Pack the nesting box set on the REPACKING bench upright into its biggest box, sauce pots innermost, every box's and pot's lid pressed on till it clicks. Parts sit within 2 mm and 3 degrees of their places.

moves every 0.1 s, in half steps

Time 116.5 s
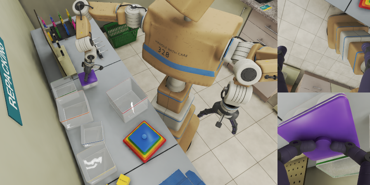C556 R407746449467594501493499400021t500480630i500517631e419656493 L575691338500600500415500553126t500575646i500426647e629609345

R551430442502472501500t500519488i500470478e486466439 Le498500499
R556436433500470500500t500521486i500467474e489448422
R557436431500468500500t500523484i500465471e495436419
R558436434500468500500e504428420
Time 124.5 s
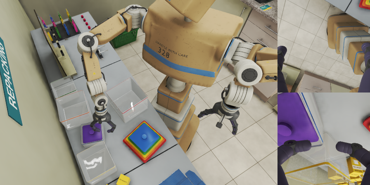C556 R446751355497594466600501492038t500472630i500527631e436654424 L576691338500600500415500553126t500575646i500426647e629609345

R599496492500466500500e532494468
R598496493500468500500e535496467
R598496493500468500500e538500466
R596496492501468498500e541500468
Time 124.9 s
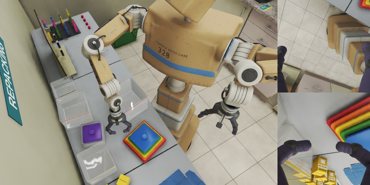C556 R468751352505594466598501518038t500472630i500527631e443653417 L576691338500600500415500553126t500575646i500426647e629609345

R594494491499468497500e542500471
R596494492498468499500
R589494493500470500500
R579496494501474498500
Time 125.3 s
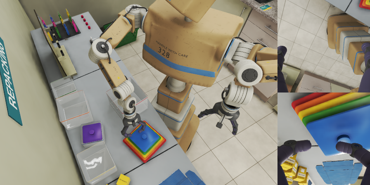C556 R489750350513594469591501541038t500472630i500527631e453653410 L576691338500600500415500553126t500575646i500426647e629609345

R561496498501480498500
R537498500498486499500
R520498502
hold
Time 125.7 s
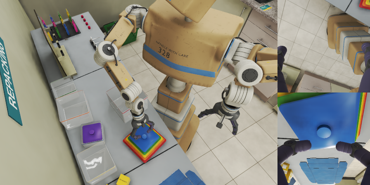C556 R499750349517594470586500551038t500472630i500527631e458654407 L576691338500600500415500553126t500575646i500426647e629609345

R501496503500500500500
hold
R499498502
R499508502
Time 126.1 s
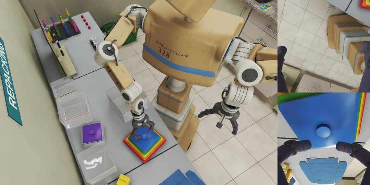C556 R499750349517594471586500551038t500472630i500527631e458654407 L576691338500600500415500553126t500575646i500426647e629609345

R499518502500502500500
R499524502
R500526504
R498522503
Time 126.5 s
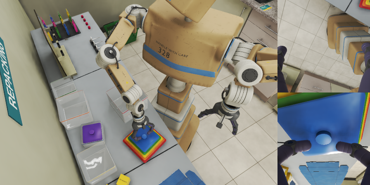C556 R499755349517594471586500550038t500472630i500527631e460658407 L576691338500600500415500553126t500575646i500426647e629609345

R498516503
R499508502
hold
hold
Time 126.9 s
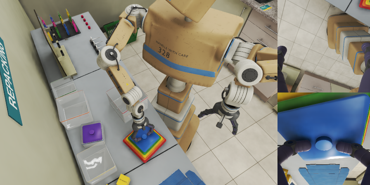C556 R499758349517594470587500550038t500472630i500527630e460660407 L576691338500600500415500553126t500575646i500426647e629609345

Rt500507500i500495500
hold
hold
Ri500495500
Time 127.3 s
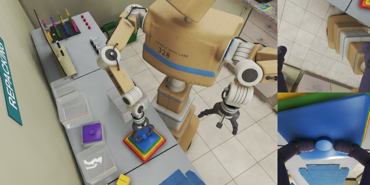C556 R499758349517594471587500550027t500479630i500523630e460660407 L576691338500600500415500553126t500575646i500426647e629609345

R500498504
Rt500499500i500496500
Rt500498500i500500501
Rt500507496i500487494
Rt500517490i500475484
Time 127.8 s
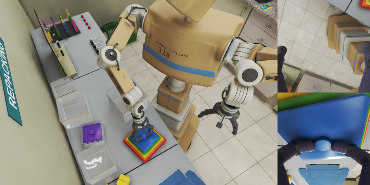C556 R499758349517594471587500550022t500479629i500518630e460660407 L576691338500600500415500553126t500575646i500426647e629609345

Rt500522486i500469475
R499494502t500518489i500473481
R501482503t500517491i500475484
R498466503t500513493i500480489
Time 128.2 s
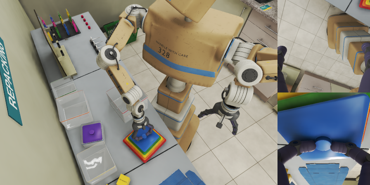C556 R499756349517594471586500550022t500480630i500518630e460659407 L576691338500600500415500553126t500575646i500426647e629609345

R485448506500504500500t500511495i500483492e486462504
R468438507500508500500e475452511
R441446510500514500500t500512494i500481490e460458521
R417466513501518498500t500511494i500483490
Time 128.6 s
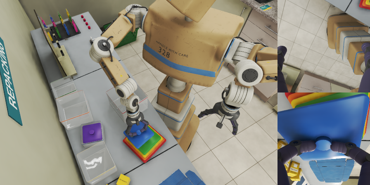C556 R489745350514594469590500543021t500480630i500518630e454650410 L576691338500600500415500553126t500575646i500426647e629609345

R404480515501520498500
R403486514500522500500
R401488513500524500500
R402488516500522500500
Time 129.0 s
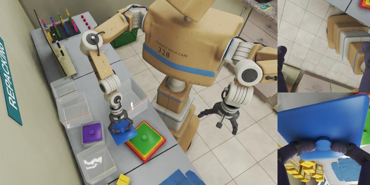C556 R467742353510594467596499527021t500480630i500518630e442648418 L576691338500600500415500553126t500575646i500426647e629609345

R402488516499522502500
R403488514501522503500e472494530
R403488514502522501500e480492523
R403488514500524500500e479496525
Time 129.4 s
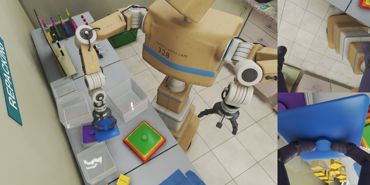C556 R445740355503594467599500510021t500480630i500518630e435646426 L576691338500600500415500553126t500575646i500426647e629609345

R403490514500524500500e479502525
R407498514499522502500e487508515
R427520511499516502500
R447542509500512500500
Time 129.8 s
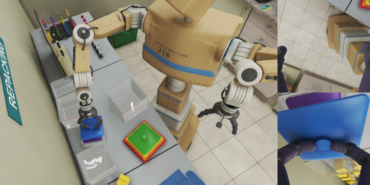C556 R427743357499594466600500496021t500480630i500518630e431648430 L576691338500600500415500553126t500575646i500426647e629609345

R474544506t500512493i500481489
R494534503499502502500
R501516503499502502500i500482490
R501502503t500511494i500483490
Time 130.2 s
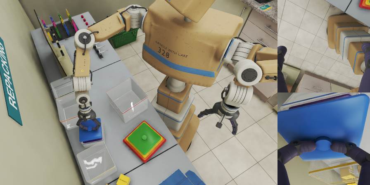C556 R424749358498594466600500493021t500480630i500518630e431654429 L576691338500600500415500553126t500575646i500426647e629609345

hold
hold
R504510500500498500500
R505522498
R504524500
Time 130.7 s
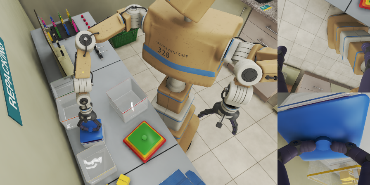C556 R425752357498594466600500494021t500480630i500518630e432656428 L576691338500600500415500553126t500575646i500426647e629609345

R502520501
R500516500
R502514501
R502518501t500513493i500479488e508526493
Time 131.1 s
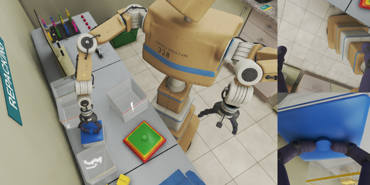C556 R425755357498594466600500494022t500480629i500518629e433659427 L576691338500600500415500553126t500575646i500426647e629609345

R502524501t500515492i500476486
Rt500518491i500473484
R501522503t500520490i500471482
Rt500522488i500468479
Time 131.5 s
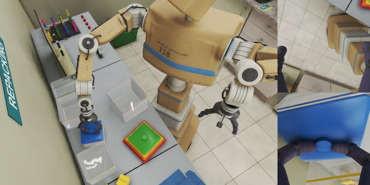C556 R425756356497594466600500494022t500480628i500519628e433660427 L576691338500600500415500553126t500575646i500426647e628609345

Rt500523488i500467478
hold
R501524503
hold
R502524501
